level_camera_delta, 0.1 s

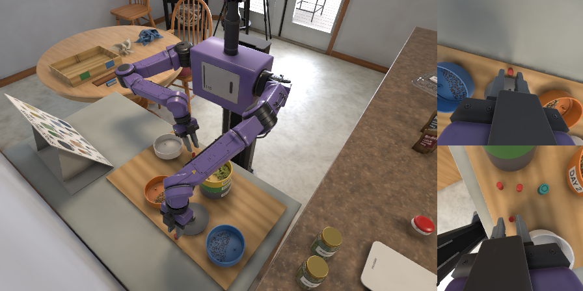R -97 805 736, 26 92 -31, -76 0 -65, 26. L -127 807 358, -12 98 -17, -82 0 57, 26. Base. Camera 878, 1 73 68, 100 -2 0

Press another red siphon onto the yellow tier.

R500500500 L500503500500500500500 B500500500
